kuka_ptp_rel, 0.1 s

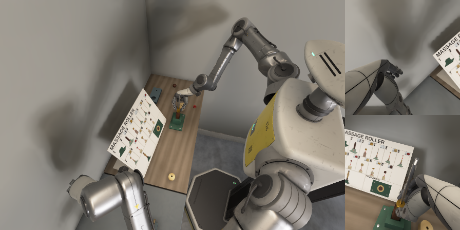R joints 69 75 -118 124 -13 -32 137, 511 -224 148, -3 36 -93, 100 5 -1, 19, tips 15 32 134, 26 66 135, 7 67 136, -11 47 60. L joints 23 53 -2 126 48 -98 36, 582 397 340, 0 0 -100, -100 0 0, 104, tips 9 10 133, 25 -112 135, 7 -113 135, -11 -113 131. Torso joints 840. Base. Camera 304 431 982, 21 -56 -80, -92 -40 4

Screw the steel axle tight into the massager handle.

R: PTP_REL {A1 -0.01, A2 -0.03, A3 -0.03, A4 0.28, A5 0.30, A6 -0.65, A7 0.01}
R: GRIP(3.9)
